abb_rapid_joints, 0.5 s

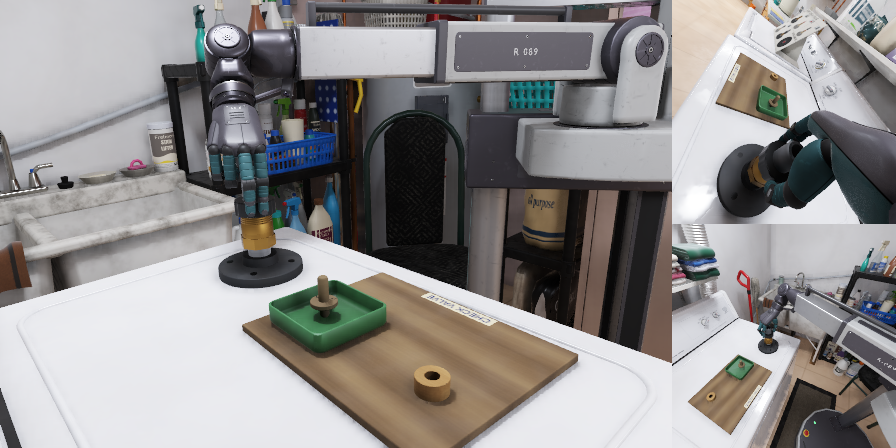R joints 64 91 202 37 -91 -88, 438 -536 110, 1 0 -100, 91 42 0, 55, tips 14 13 122, 24 84 123, 6 83 123, -9 32 78, -18 32 70. Torso joints 702. Camera 1084 -270 287, -93 -21 -30, -21 98 -4
MoveAbsJ [63.7,91.0,201.7,37.1,-90.5,-88.0], vmax, fine, tool0;
g_MoveTo 55.1;
Set_thumb [14.5,13.5,122.1];
Set_index [24.0,83.8,123.1];
Set_middle [6.4,83.4,122.8];
Set_ring [-8.6,31.7,78.3];
Set_little [-18.0,32.4,69.9];
Set_torso [701.6];

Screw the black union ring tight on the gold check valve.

MoveAbsJ [59.5,91.2,103.3,18.4,-59.4,-31.2], vmax, fine, tool0;
g_MoveTo 37.0;
Set_thumb [16.3,30.8,118.6];
Set_index [22.9,71.8,123.1];
Set_middle [5.5,69.2,120.9];
Set_ring [-8.5,29.9,71.5];
Set_little [-16.2,31.3,61.9];
